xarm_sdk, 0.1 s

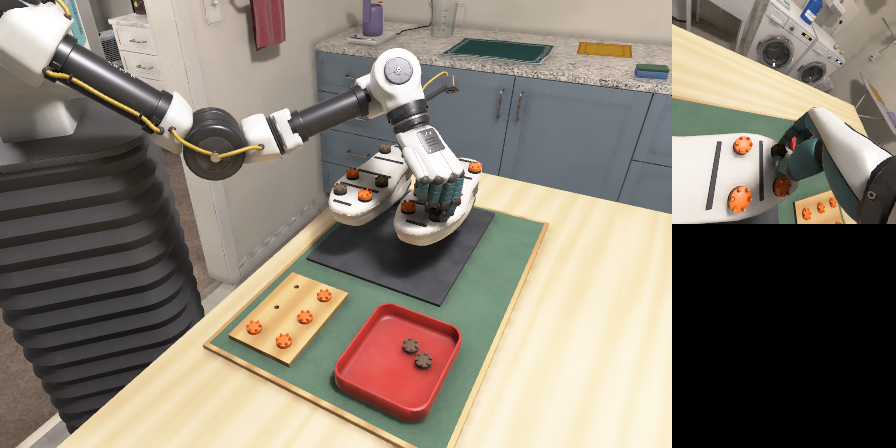R 586 -338 1014, 0 -1 -100, 26 -97 1, 9, tips 14 30 124, 15 63 126, 6 45 63, -10 42 56, -22 42 51. Base. Camera 258 -942 1445, 21 80 -56, 96 -27 -4
arm.set_servo_cartesian([586.0, -337.7, 1013.5, 179.6, 0.0, 14.8])
arm.set_gripper_position(76)
arm.move_thumb(14.2, 30.1, 123.9)
arm.move_index(15.5, 62.5, 125.9)
arm.move_middle(6.4, 44.7, 62.7)
arm.move_ring(-9.7, 42.0, 56.3)
arm.move_little(-22.0, 41.8, 51.0)
base.move(0.0, 0.0, 0.0)

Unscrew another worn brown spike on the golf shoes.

arm.set_servo_cartesian([586.1, -337.0, 1013.6, 180.2, 0.2, 27.3])
arm.set_gripper_position(0)
arm.move_thumb(15.7, 48.1, 117.9)
arm.move_index(19.0, 40.5, 117.4)
arm.move_middle(6.4, 44.3, 62.9)
arm.move_ring(-10.7, 42.9, 55.4)
arm.move_little(-21.4, 41.1, 51.6)
base.move(0.0, 0.1, 0.0)
